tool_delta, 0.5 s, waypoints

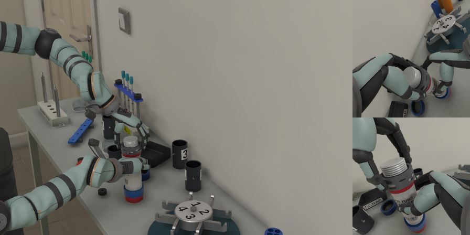R -143 776 1400, -7 50 86, 100 0 8, 41, tips 13 13 104, 17 67 105, 4 67 105. L -143 715 1407, 0 100 0, -100 0 1, 55, tips 13 -6 104, 18 -74 105, 3 -73 105. Base. Camera 1712, -1 41 91, 100 2 0

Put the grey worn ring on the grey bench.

R497500501500500500485t502542483i500471491m500485496 L500499501500500501481t504454486i499531494m501518497 B500500500
